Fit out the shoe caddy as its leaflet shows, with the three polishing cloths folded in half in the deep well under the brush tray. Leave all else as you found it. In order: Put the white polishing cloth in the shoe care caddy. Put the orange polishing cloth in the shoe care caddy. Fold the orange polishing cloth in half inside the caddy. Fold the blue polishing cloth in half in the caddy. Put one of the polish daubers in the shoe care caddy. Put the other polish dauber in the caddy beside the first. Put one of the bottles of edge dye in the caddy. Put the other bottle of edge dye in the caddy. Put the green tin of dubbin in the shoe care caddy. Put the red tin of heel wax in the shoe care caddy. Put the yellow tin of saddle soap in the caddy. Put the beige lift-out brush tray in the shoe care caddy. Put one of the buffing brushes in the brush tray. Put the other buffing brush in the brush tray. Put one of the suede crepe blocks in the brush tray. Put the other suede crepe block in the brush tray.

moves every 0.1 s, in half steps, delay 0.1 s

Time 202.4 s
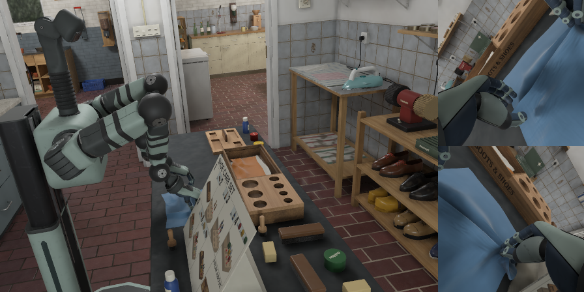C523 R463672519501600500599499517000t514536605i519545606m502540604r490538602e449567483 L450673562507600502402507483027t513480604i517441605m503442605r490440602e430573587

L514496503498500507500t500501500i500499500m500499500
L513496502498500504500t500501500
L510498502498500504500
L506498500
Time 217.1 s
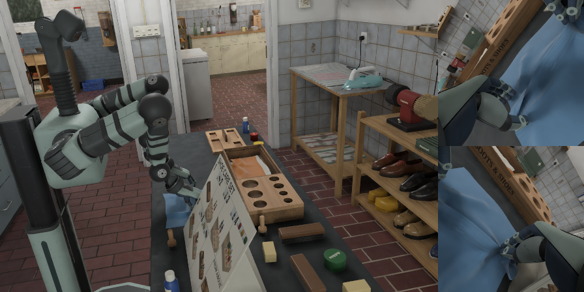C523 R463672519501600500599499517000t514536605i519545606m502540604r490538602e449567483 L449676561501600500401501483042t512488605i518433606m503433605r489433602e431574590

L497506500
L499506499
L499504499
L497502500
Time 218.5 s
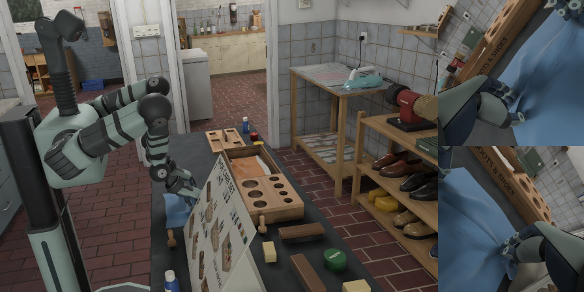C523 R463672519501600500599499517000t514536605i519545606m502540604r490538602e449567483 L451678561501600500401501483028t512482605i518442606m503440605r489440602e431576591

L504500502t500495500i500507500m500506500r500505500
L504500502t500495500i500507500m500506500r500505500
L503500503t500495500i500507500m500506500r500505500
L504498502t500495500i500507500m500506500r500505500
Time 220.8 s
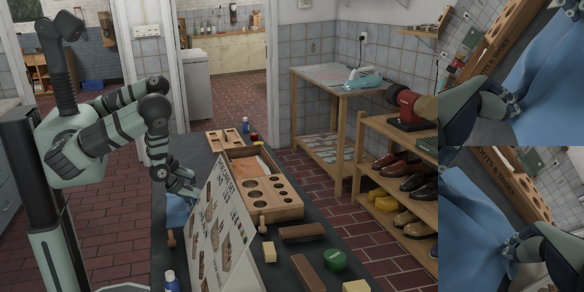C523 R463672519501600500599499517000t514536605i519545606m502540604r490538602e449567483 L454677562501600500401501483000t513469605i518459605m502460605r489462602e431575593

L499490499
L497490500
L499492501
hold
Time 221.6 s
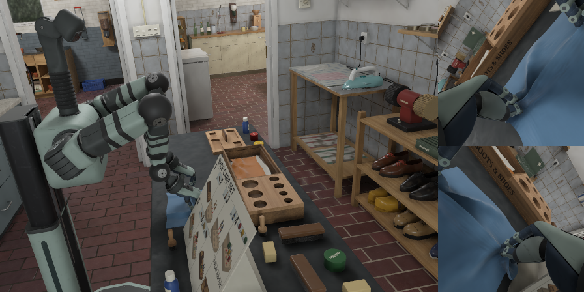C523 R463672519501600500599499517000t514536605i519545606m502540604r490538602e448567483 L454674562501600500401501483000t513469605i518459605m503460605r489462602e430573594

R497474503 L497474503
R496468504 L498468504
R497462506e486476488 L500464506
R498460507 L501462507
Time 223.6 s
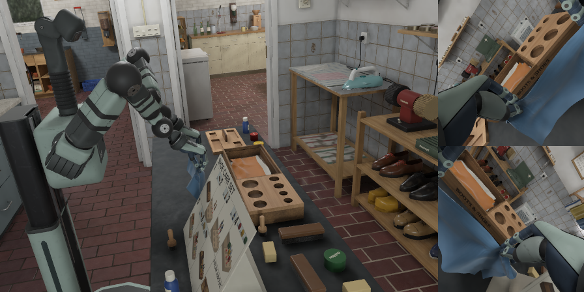C523 R471636531506600501598494517000t514536605i519545606m502540604r490538602e432544479 L463639574506600501402507483000t513469605i518459605m503460605r489462602e411551614

R514478512 L512478510500500494500
R508484509502500496500e503504497 L510484507
R504490504 L506490503
L501494501
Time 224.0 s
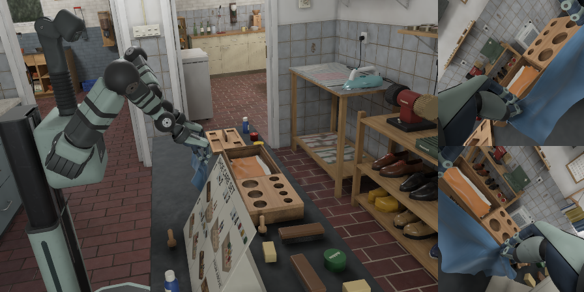C523 R474631534510599502598490517000t514536605i519545606m502540604r490538602e431543480 L467634577510599502402510484000t513469605i518459605m503460605r489462602e408550616

hold
hold
hold
hold
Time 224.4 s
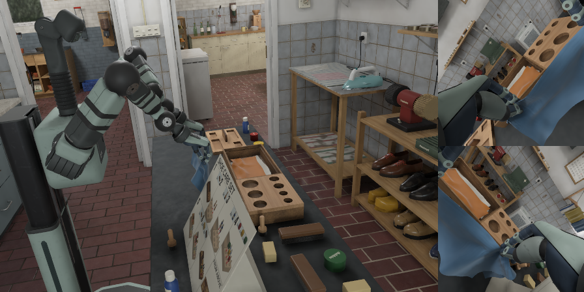C523 R475631534510599502598489517000t514536605i519545606m502540604r490538602e431543479 L467634577510599501402510484000t513469605i518459605m503460605r489462602e408550617

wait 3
B501501500
B505509500
B513522500
B521534499
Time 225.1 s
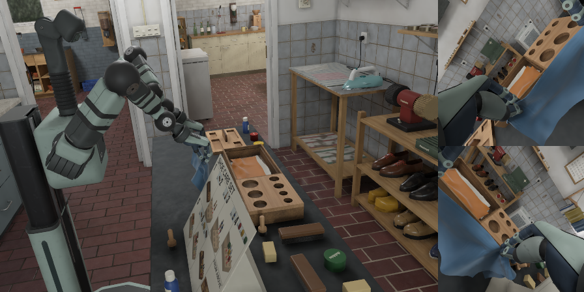C523 R475631535510599502598489517000t514536605i519545606m502540604r490538602e432543481 L468634577510599502402510484000t513469605i518459605m503460605r489462602e408550618

B525542499
B527546500
B526543500
L493496493501500499500 B521534500
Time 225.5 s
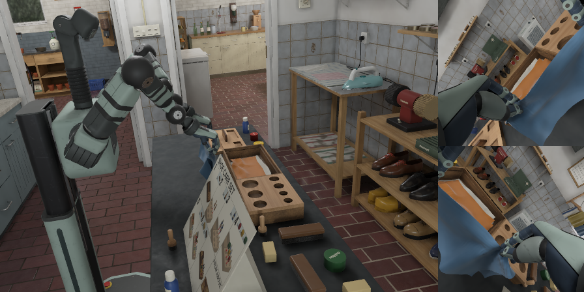C523 R482631555510599502598490517000t514536605i519545606m502540604r490538602e439543500 L475634598510600501402510483000t513469605i518459605m503460605r489462602e415550637

L493494487 B513522500
hold
hold
hold
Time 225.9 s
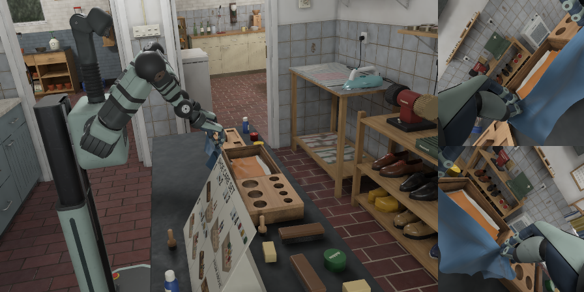C523 R486631567510599502598490517000t514536605i519545606m502540604r490538602e442543511 L479634610510599501402510483000t513469605i518459605m503460605r489462602e419549648

hold
hold
hold
hold
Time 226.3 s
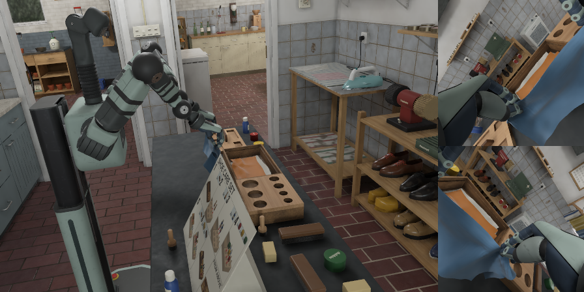C523 R486631565510599502598489517000t514536605i519545606m502540604r490538602e442543510 L479634608510599502402510484000t513469605i518459605m503460605r489462602e419549647

hold
hold
hold
hold
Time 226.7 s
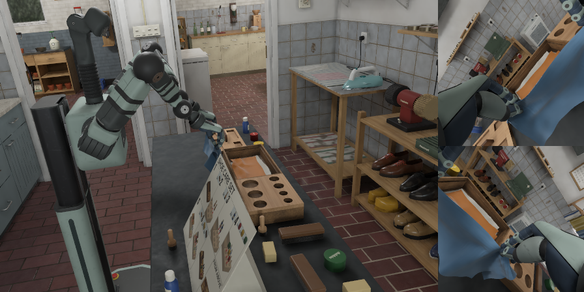C523 R486631566510599502598489517000t514536605i519545606m502540604r490538602e442543511 L479634608510599502402510483000t513469605i518459605m503460605r489462602e419549648

hold
hold
R504498502 L504498502
R513496505500500497500 L513496507500500497500
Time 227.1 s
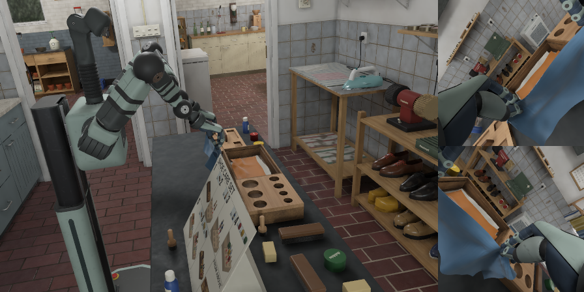C523 R486631566510599502598489517000t514536605i519545606m502540604r490538602e442543511 L479634608510599502402510483000t513469605i518459605m503460605r489462602e419549648

R525496512502500496500 L527496513502500496500
R538494519500500494500 L538494519502500496500
R547494524500500494500 L547494524500500494500
R555492525502500493500 L554492528500500492500
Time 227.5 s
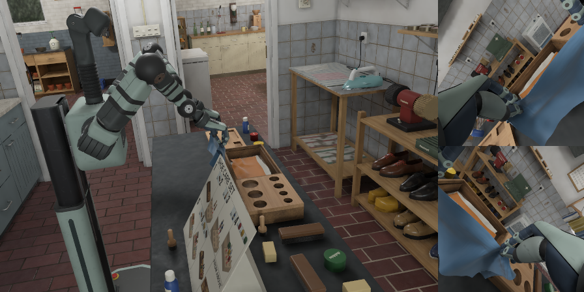C523 R492630568513599502598487517000t514536605i519545606m502540604r490538602e444544513 L485633611512599503402513484000t513469605i518459605m503460605r489462602e420551649

R556492524502502490500 L557490528500500492500
R556492524502502490500 L556492527500500492500
R557492523500500492500 L557494523502500490500
R559494518502500490500 L559494521502500490500
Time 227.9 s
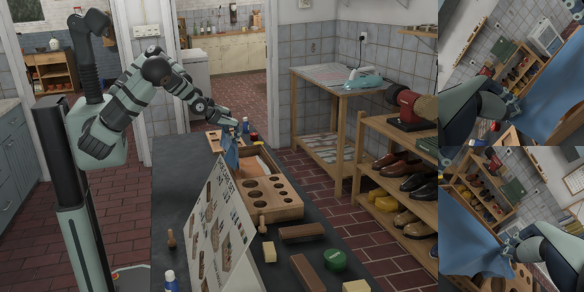C523 R504629574519598503597481516000t514536605i519545606m502540604r490538602e447548518 L497632617518598503403518484000t513469605i518459605m503460605r489462602e421554652

R562496513502500490500 L562496516502500490500e523526498
R562498510502500490500 L562498510502500490500e526528492
R562500507503500489500 L562498510503500489500e526526487
R562500507503500489500 L562498510503500489500
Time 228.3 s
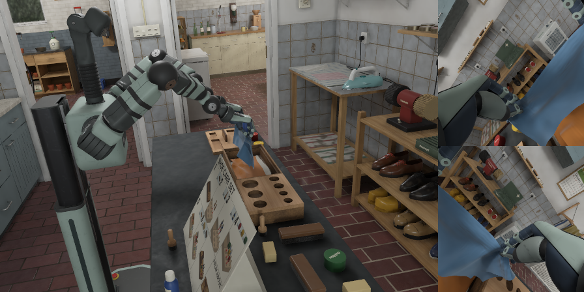C523 R517628578524597504596476516000t514536605i519545606m502540604r490538602e450553523 L510631621524597504404524484000t513469605i518459605m503460605r489462602e425559651

R562498507503500489500 L562498507500500489500
R562498507502500490500 L561498509500500489500
R563500509500500489500 L562500510502500490500
R562502507502500490500 L562502507502500490500
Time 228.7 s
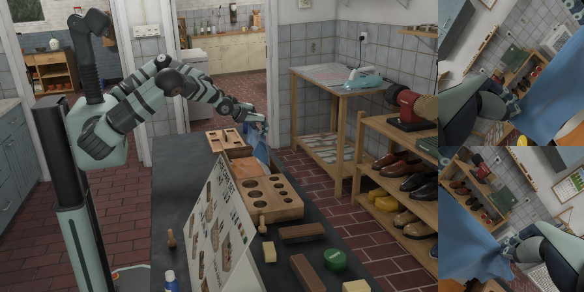C523 R531628580532595505594468515000t514536605i519545606m502540604r490538602e454559527 L524631624532595505407532484000t513469605i518459605m503460605r489462602e431564647

R562504507502500490500 L562504507502500490500
R561504506502500490500 L561504509502500490500
R554506507502500493500 L555504508500500492500
R547506505503500494500 L545504507500500494500
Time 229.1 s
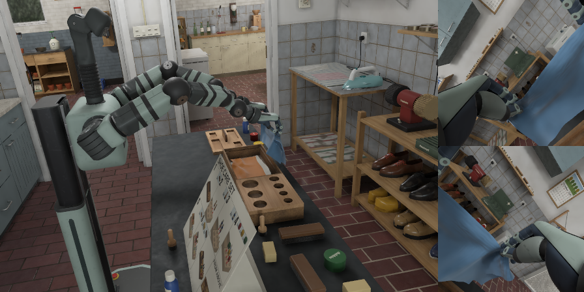C523 R546629583538592506591461515000t514536605i519545606m502540604r490538602e457568532 L539632626538592506409538485000t513469605i518458605m503460605r489462602e437572641

R531502504502500496500 L530504505502500496500
R517500500 L516502502
R504498499500500497500 L506498500500500497500
R499498499
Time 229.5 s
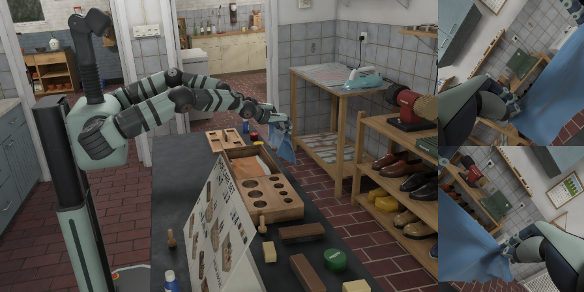C523 R556630584541591507590459515000t514536605i519545606m502540604r490538602e459576537 L549633628541591507410542485000t513469605i518458605m503460605r489462602e441577636

hold
hold
hold
hold
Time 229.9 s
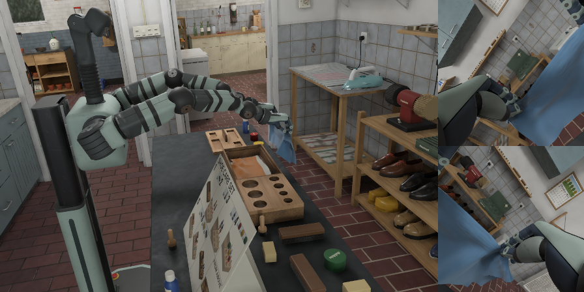C523 R556630584542591507589458515000t514536605i519545606m502540604r490538602e459576537 L549633628542591507411542485000t513469605i518458605m503460605r489462602e441578636

R496502498 L497502500
R497508497 L497506500
R497516497 L496516498
R497522497 L496524498
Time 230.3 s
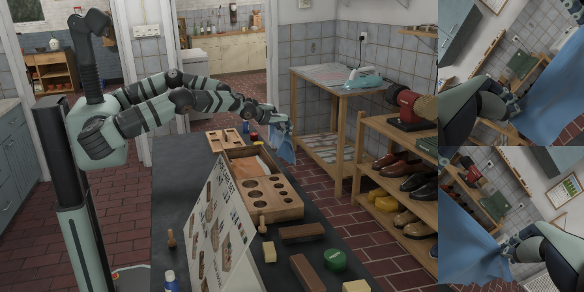C523 R556631584542591507589458515000t514536605i519545606m502540604r490538602e459577537 L549634628542591507411542485000t513469605i518458605m503460605r489462602e441579636

R494530497 L496530498
R493534498 L494532500
R489530497 L490530498
R482524495 L483526497
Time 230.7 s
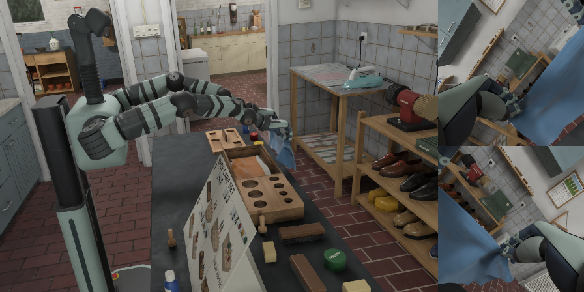C523 R556638584542591507589458515000t514536605i519545606m502540604r490538602e460580537 L549640627542591507411542485000t513469605i518458605m503460605r489462602e442582636

R475520494 L475518497
R468514495 L469514496e494500520
R463512493e503492483 L468510495e492500521
R461512493 L465510495
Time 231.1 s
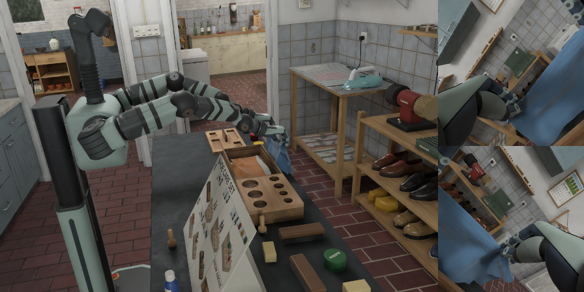C523 R552643584542591507589458515000t514536605i519545606m502540604r490538602e460579535 L545645627542590507411543485000t513469605i518458605m503460605r489462602e441582640

R462512492 L466510493
R462510492 L466510493
R462512492 L465512495
R463514493500500503500 L466512496500500503500
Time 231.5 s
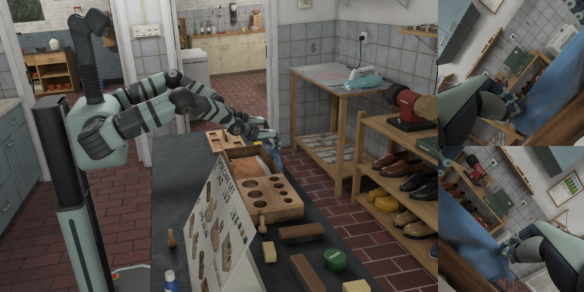C523 R544646582542591507589457515000t514536605i519545606m502540604r490538602e460575531 L538648626542590507411543485000t513469605i518458605m503460605r489462602e439580644

R465516495 L469514496
R468518495500500503500 L470516495500500503500
R469520494498502504500 L470518495498500504500
R469520494498500504500 L470516495498500504500
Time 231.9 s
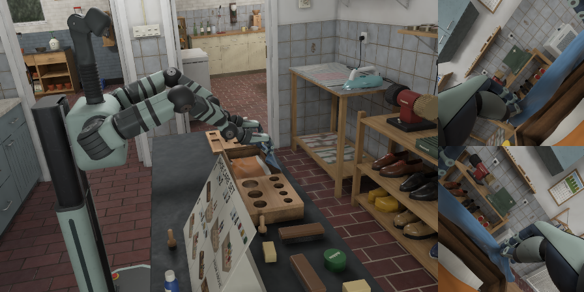C523 R537649581541591507590459515000t514536605i519545606m502540604r490538602e460573530 L532651625541591507410541485000t513469605i518458605m503460605r489462602e437578646

R470518495498500504500 L473514495
R475514494500500503500 L477512497500500503500
R482510495 L483508497
R489506497 L490504498500500503500
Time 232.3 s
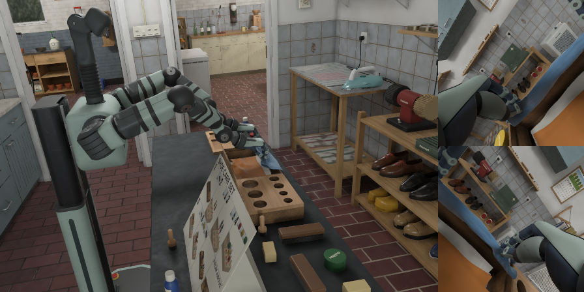C523 R530654580538592506591462515000t514536605i519545606m502540604r490538602e460573529 L526655624538592506409538485000t513469605i518458605m503460605r489462602e436578648

R493502498499500501500 L494502500
R496500498
hold
hold
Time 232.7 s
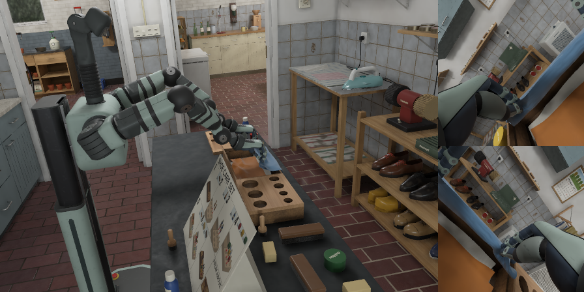C523 R529655580537593506591462515000t514536605i519545606m502540604r490538602e460573529 L525656624537593506408537485000t513469605i518458605m503460605r489462602e436578648

L497498497
hold
hold
hold
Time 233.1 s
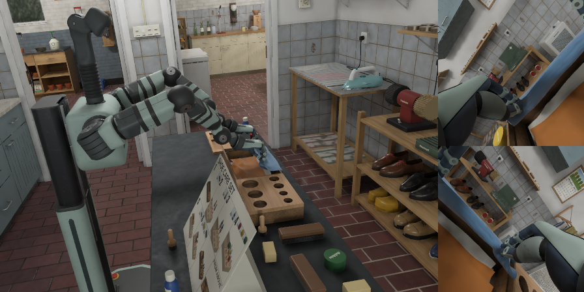C523 R529655580537593506591462515000t514536605i519545606m502540604r490538602e460573529 L525656624537593506408537485000t513469605i518458605m503460605r489462602e436578648

hold
hold
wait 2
R496500498 L496500498
R494502497501500501500 L493502498
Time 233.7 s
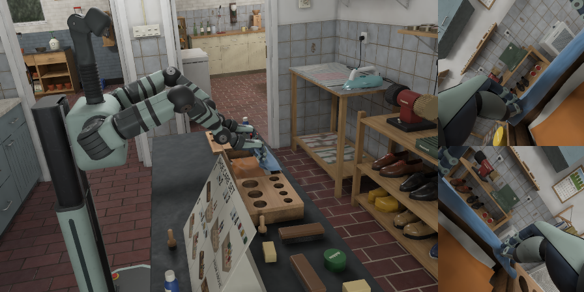C523 R529655580537593506591463515000t514536605i519545606m502540604r490538602e460573529 L525656624537593506408537485000t513469605i518458605m503460605r489462602e436578648

R490506498500500503500 L490504498500500503500
R486510497498500504500 L487508498500500506500
R483512497500500506500 L483510497500500506500
R483514497500500506500 L480512497498500507500
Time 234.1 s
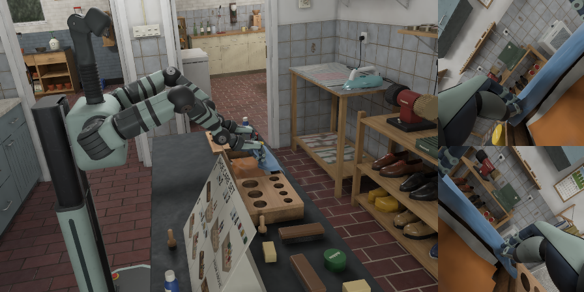C523 R527656580535593505592464515000t514536605i519545606m502540604r490538602e460573529 L523658623535594506408535485000t513469605i518458605m503460605r489462602e436578648

R482516495498500507500 L480512497498500507500
R480516494500500508500 L479514495498500507500
R482514495500500508500 L479514495498500507500
R480514497498500510500 L480512497500500508500
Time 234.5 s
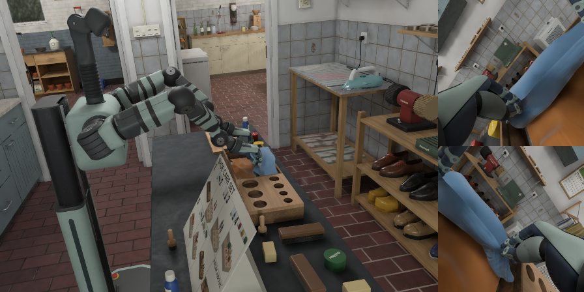C523 R524660579530595505594470515000t514536605i519545606m502540604r490538602e461574529 L519661622530595505406530485000t513469605i518458605m503460605r489462602e436578649

R480514497497500511500 L479512498500500508500
R480514497497500511500 L477512497500500508500
R479512495498500513500 L477512497500500508500
R479512495498500513500 L479510495498500510500
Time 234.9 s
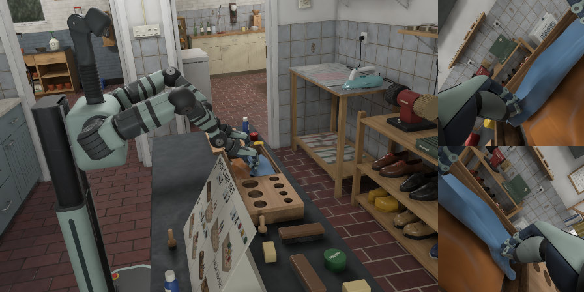C523 R520664578522597503596478516000t514536605i519545606m502540604r490538602e461574529 L514664622524597504404524484000t513469605i518458605m503460605r489462602e436578649

R482512495498500513500 L479510495498500510500
R482514495498500513500 L480510497498500510500e500508506
R482512495497500514500 L480510497498500510500
R482510495498500516500 L479510498498500510500
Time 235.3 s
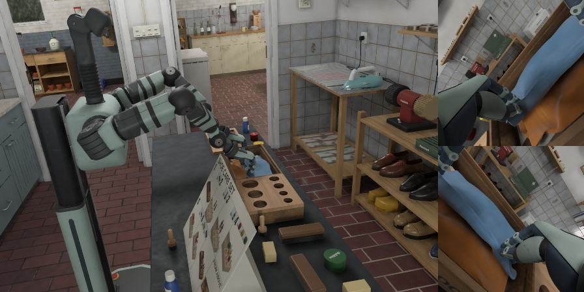C523 R515667577512599502598488516000t514537605i519545606m502540604r490538602e461575528 L510667621516599503403517484000t513469605i518458605m503460605r489462602e436579650

R482510495498500516500 L480510497498500510500
R483510497498500516500 L482508495500500511500
R486508497497500514500 L483508497500500511500
R489506497498500513500 L487506498497500508500
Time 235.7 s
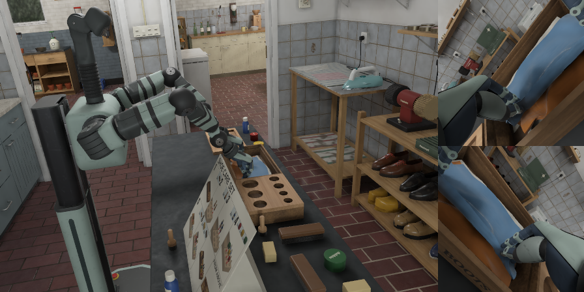C523 R511670577500600500599500516000t514537605i519546607m502541604r490538602e461575527 L506670620508600502402509484000t513469605i518458605m503460605r489462602e436579650

R490504498500500508500 L490504498497500506500
R493502498498500504500 L493502498500500503500
R494500497 L496500498501500501500
L496498498
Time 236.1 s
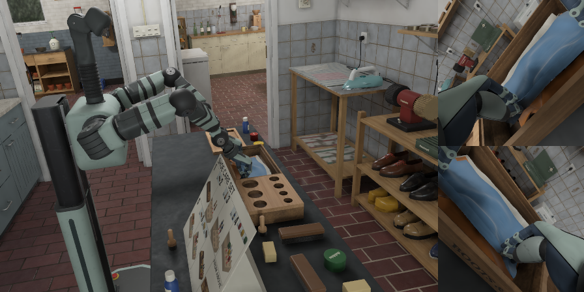C523 R510671577494600499598506516000t514537605i519546607m502541604r490538602e462576528 L504671620504600500401504484000t513469605i518458605m503460605r489462602e436579650

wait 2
Rt504533481
R499500499t502523488i497484493m502497498r499504500 L500500500t503474488i498514493m501503497r500496500
R501500499t500503497i498498497m501506500r499509500 Lt501492496i499499498m501493499r500492500
Rt498489500i499507499m501512501r499518502 L500500500500500503500t500506499i500489500m501490499r500485500
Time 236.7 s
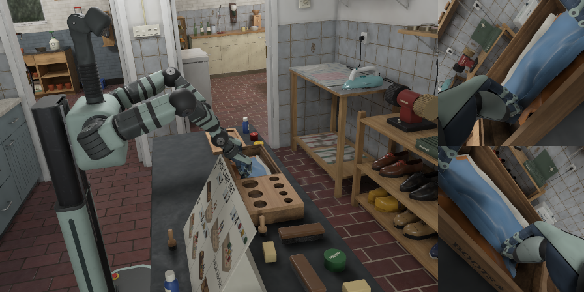C523 R509671576494600499598507516000t514537605i520546607m502541604r490538602e462576528 L504671620504600501401504484000t513468605i518458605m503460605r489461602e436579650

R501500499t498486500i496511500m501513501r500513500 L500500500t500509500i500489500m500488500r500489500
R503500500t499484501i497510499m501511501r501509500 L501500499t500512501i500488500m500489501
Rt500492500i498505499m501505500r501503499 Lt500506501i500494500m500494501r500495500
Rt500498500i499501500m500501500 Li500498500
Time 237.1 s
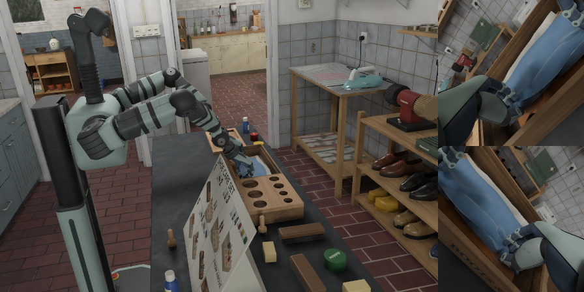C523 R510671576493600499598507516016t512526604i519554606m503554605r489554603e462576528 L504671620502600501401502484015t513475604i518447605m503447605r489448602e436579649

R497500500i500499500 Lt500499500i500501500
Lt500499500
Lm500501500
R499498499 L499498499499500501500
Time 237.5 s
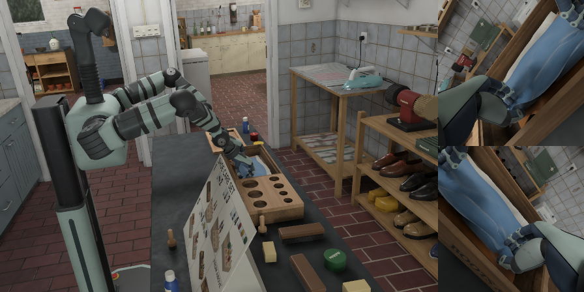C523 R510671577494600499598507516019t513523604i517555605m503555605r490555602e462576528 L504671620502600501401502484019t513476605i518445605m504445605r489445602e436579649

hold
hold
L497500500
hold
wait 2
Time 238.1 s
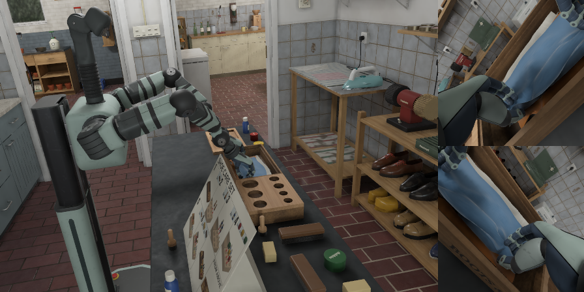C523 R510671577494600499598507516019t513524604i517555605m503555605r490555602e462576528 L504671620502600500401501484018t513476605i518445605m504446605r489445602e436579649

R499496499 L499496499
R499494499 L499494499
R497492497e503506494 L499490499
R496490498 L497488500
R497486500501500499500 L496486498501500501500
